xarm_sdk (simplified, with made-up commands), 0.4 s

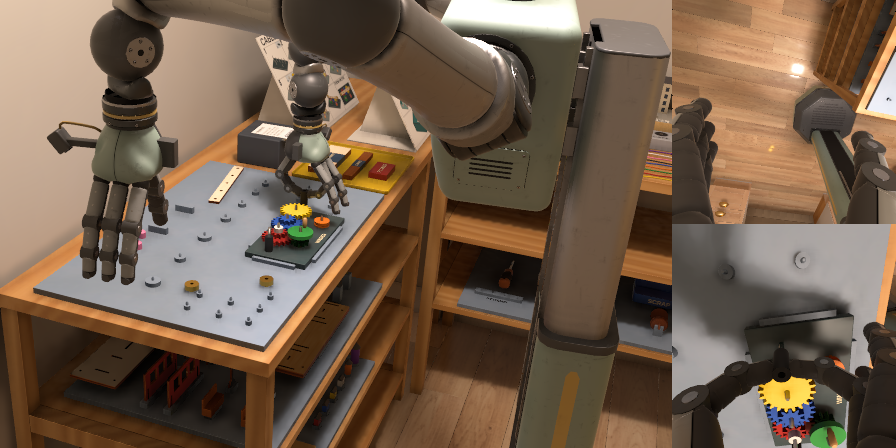R 416 -373 64, -2 1 -100, -98 18 2, 10, tips 0 -17 128, 23 79 145, 0 11 130, -23 78 145. L 447 391 326, 0 0 -100, 0 -100 0, 126, tips 0 76 145, 23 -74 147, 0 -74 147, -23 -74 147. Base. Camera 48 1259 806, 16 -89 -43, -98 -21 6
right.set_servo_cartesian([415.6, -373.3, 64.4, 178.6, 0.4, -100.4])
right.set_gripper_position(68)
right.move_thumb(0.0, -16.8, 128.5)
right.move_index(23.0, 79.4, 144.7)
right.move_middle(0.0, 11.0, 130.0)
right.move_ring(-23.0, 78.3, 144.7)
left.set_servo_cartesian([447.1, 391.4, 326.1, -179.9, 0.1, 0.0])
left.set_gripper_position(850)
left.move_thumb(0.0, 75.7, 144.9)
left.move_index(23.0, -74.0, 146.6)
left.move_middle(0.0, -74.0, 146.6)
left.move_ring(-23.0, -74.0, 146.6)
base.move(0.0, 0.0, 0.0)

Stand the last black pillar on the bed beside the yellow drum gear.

right.set_servo_cartesian([415.0, -374.0, 53.5, 178.7, 0.4, -100.4])
right.set_gripper_position(0)
right.move_thumb(0.0, -13.0, 126.3)
right.move_index(23.0, 79.1, 144.9)
right.move_middle(0.0, 3.6, 126.4)
right.move_ring(-23.0, 77.9, 144.9)
left.set_servo_cartesian([446.9, 391.5, 326.1, -180.0, 0.2, 0.0])
base.move(0.0, -0.1, 0.0)
